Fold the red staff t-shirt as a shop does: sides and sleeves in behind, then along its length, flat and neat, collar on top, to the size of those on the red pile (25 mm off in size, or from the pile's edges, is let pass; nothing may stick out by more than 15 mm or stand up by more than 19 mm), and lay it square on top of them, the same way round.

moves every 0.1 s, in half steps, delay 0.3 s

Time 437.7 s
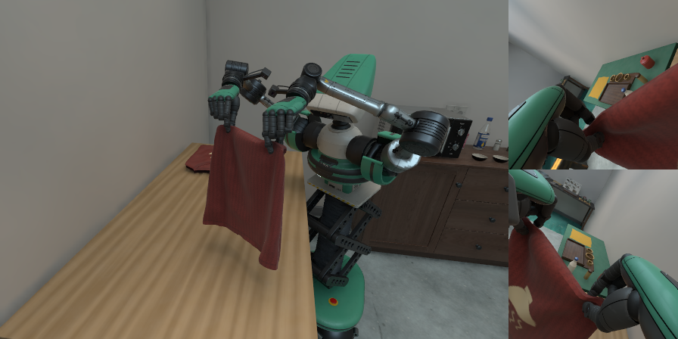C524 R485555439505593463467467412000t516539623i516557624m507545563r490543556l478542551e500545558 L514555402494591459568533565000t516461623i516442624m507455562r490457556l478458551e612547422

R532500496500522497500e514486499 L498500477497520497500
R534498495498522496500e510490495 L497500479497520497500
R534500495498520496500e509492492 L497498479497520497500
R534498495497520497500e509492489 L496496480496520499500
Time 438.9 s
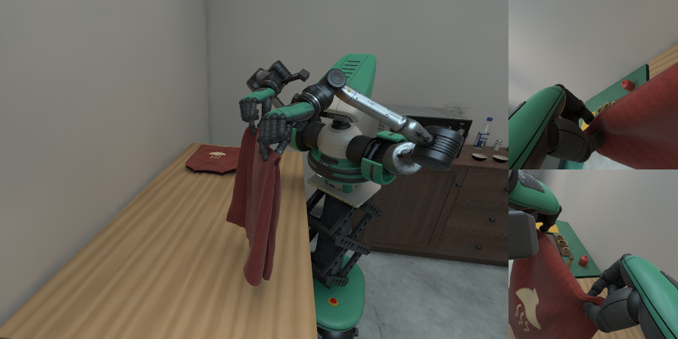C524 R505555436496591459431468435000t515539623i516557624m507545563r490543556l478542551e508536555 L511555389482588457590532529000t516461623i516442624m507455562r490457556l478458551e619554416

R535498488497518497500 L496500489496520499500
R532498488497518497500 L496498489496518499500
R532498488496518499500e522494466 L497498492496518502500
R530498487497518500500e516502463 L498498493496518502500
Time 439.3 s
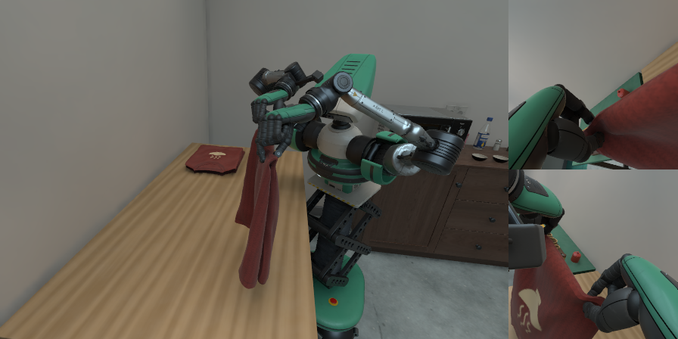C524 R511555433491591459422468446000t515539623i516557624m507545563r490543556l478542551e511536549 L510555387477587457594532515000t517461623i516442624m507455562r490457556l478458551e619556415

R529500485497516497500 L497498495497518500500
R527500487497516497500 L495500493496516499500
R526500488497516500500 L497500495496516499500
R526498488497516500500 L498498496496516502500
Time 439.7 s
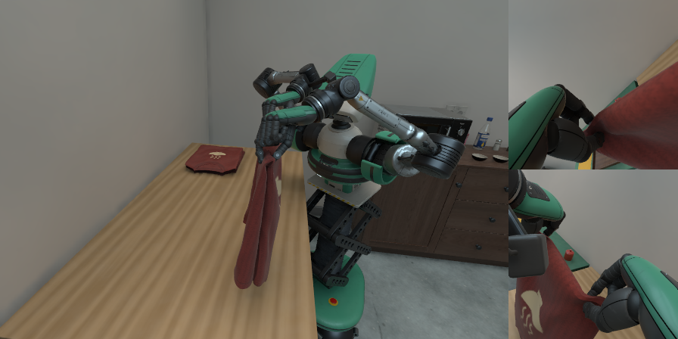C524 R518555430487590458415468457000t515539623i516557624m507545563r490543556l478542551e515535542 L509555385472586458595532502000t517461623i516442624m507455562r490457556l478458551e620559414

R527498487497514500500e523502467 L498498496496514502500
R525498487496514499500e519508466 L498498496497514500500
R522500487496514499500e518510468 L497498497497514500500
R519500487498512499500e519510469 L497500497497512500500
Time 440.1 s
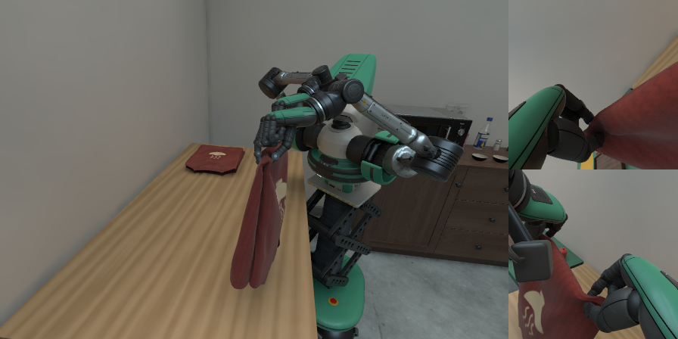C524 R523555427484589458411469468000t515539623i516557624m507545563r490543556l478542551e521534536 L508555384467585459594532490000t517461623i516442624m507455562r490457556l478458551e619560413

R519498487498510499500e518508470 L498498499497510500500
R519498490497510500500e518508473 L498498499497510500500
R516498490497510500500e515510476 L500498500497510500500
R510500495
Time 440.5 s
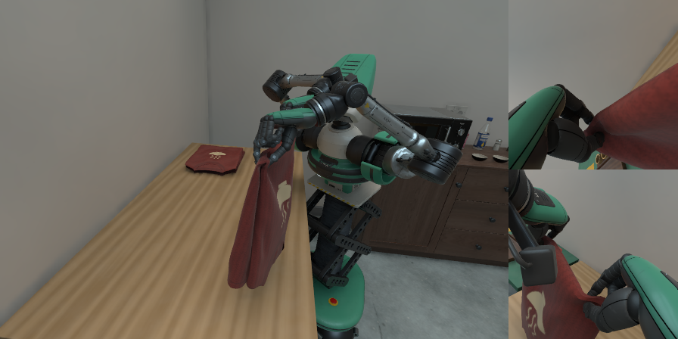C524 R527555425481589458408469476000t515539623i516557624m507545563r490543556l478542551e525535529 L507555383464584460593531481000t517461623i516442624m507455562r490457556l478458551e618562413

hold
hold
hold
hold
